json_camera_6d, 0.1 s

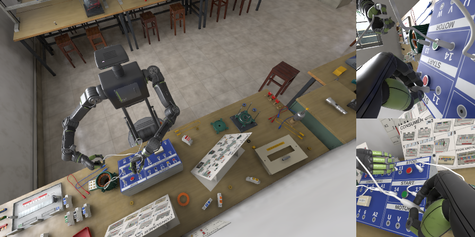R -485 276 1073, 80 -10 59, 46 74 -50, 0, tips 19 34 107, 19 54 108, 6 45 63, -10 43 56, -22 42 51. L -258 335 1033, -6 99 15, 98 8 -17, 3, tips 14 -38 124, 21 -57 126, 4 -55 125, -12 -50 122, -28 -52 110. Base. Camera 2018, -4 -51 -86
{"right": {"position": [-0.485, 0.276, 1.073], "rotation": [0.387, -0.670, -0.633, 0.457, 0.736, -0.499], "gripper": 0.000, "thumb": [0.019, 0.034, 0.107], "index": [0.019, 0.054, 0.108], "middle": [0.006, 0.045, 0.063], "ring": [-0.010, 0.043, 0.056], "little": [-0.022, 0.042, 0.051]}, "left": {"position": [-0.258, 0.335, 1.033], "rotation": [0.182, -0.138, 0.974, 0.982, 0.082, -0.172], "gripper": 0.003, "thumb": [0.014, -0.038, 0.124], "index": [0.021, -0.057, 0.126], "middle": [0.004, -0.055, 0.125], "ring": [-0.012, -0.050, 0.122], "little": [-0.028, -0.052, 0.110]}, "base": [0.000, 0.000, 0.000]}

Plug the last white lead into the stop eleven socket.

{"right": {"position": [-0.486, 0.278, 1.076], "rotation": [0.392, -0.673, -0.628, 0.460, 0.734, -0.499], "gripper": 0.001, "thumb": [0.020, 0.045, 0.101], "index": [0.021, 0.044, 0.101], "middle": [0.006, 0.045, 0.063], "ring": [-0.011, 0.042, 0.056], "little": [-0.022, 0.042, 0.051]}, "left": {"position": [-0.258, 0.335, 1.032], "rotation": [0.181, -0.137, 0.974, 0.982, 0.082, -0.171], "gripper": 0.000, "thumb": [0.019, -0.052, 0.119], "index": [0.020, -0.046, 0.122], "middle": [0.004, -0.051, 0.123], "ring": [-0.012, -0.051, 0.122], "little": [-0.028, -0.053, 0.110]}, "base": [0.000, 0.000, 0.000]}
